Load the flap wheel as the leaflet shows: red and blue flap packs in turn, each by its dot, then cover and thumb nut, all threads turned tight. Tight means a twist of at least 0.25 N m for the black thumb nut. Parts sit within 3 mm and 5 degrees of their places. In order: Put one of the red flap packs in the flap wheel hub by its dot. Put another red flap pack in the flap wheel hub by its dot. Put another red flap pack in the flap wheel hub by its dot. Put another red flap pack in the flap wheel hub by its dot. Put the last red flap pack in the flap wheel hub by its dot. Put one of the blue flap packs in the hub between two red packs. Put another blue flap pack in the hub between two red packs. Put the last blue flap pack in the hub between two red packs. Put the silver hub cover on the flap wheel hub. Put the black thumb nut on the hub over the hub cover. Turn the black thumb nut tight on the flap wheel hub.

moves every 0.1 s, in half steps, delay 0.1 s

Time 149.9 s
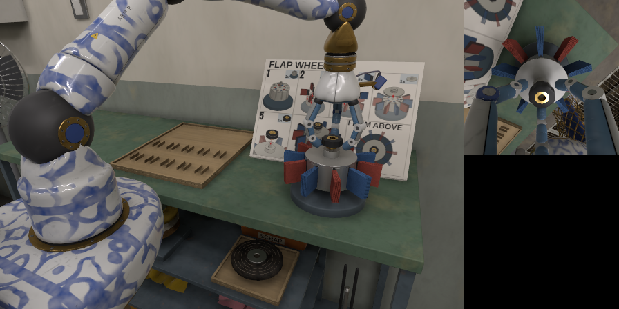C525 R554570411500600500485500401051t500467646i529517646m470517646e476485413

R500500500500380500500e503480474
R500500500498382498500
R500500500498382500500
R500498500500382500500
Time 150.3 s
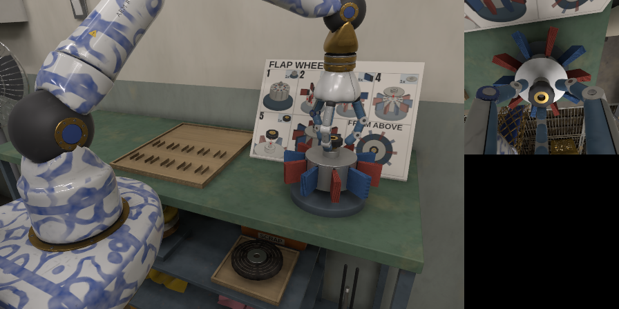C525 R554570411500600500565500424051t500467646i529517646m470517646e476481407

R500498500500380500500
R500498500498382500500
R500498500498380500500
R500500500498380500500e507490477
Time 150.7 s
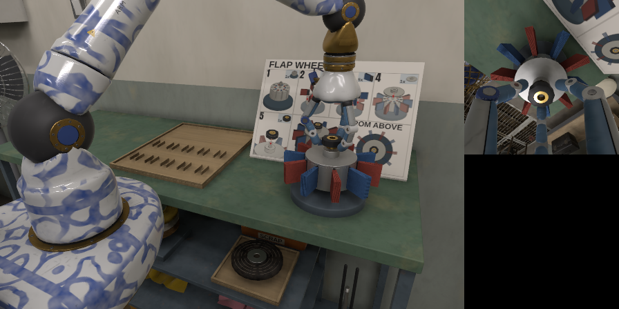C525 R554570411500600500600500501051t500467646i529517646m470517646e478477400

R500498500498382500500
R500500502498382500500
R500500500498382500500
R500498498498380500500
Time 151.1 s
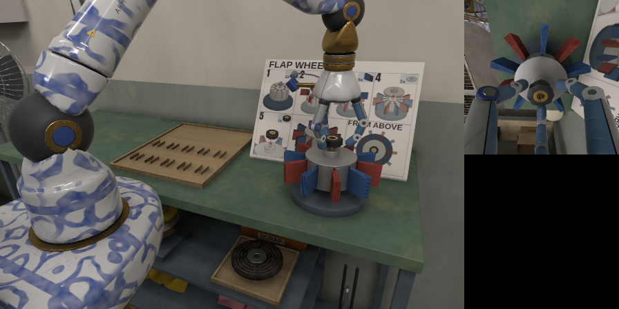C525 R554570411500600500564500577051t500467646i529517646m470517646e479475395

R500498500498382500500
R500500500498382500500
R500500500498380500500
R500498500498382502500t500502500i499499500m502499500
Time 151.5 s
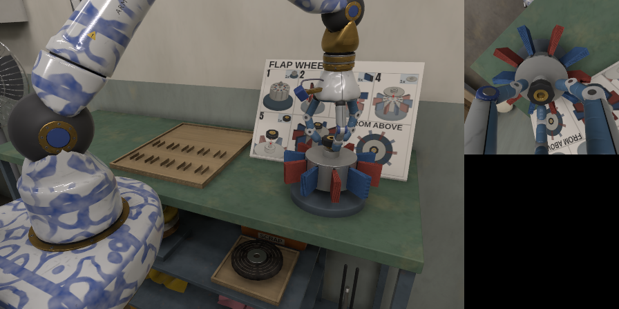C525 R554570411500600500483500599051t500467646i529517646m470517646e481474389

R500498502498386502500t500504500i497498500m504498500e506500483
R500500500498394500500t500504500
R498500500498418500500t500504500i497498500m503498500
R500500500500450500500t500504500i497498500m503498500
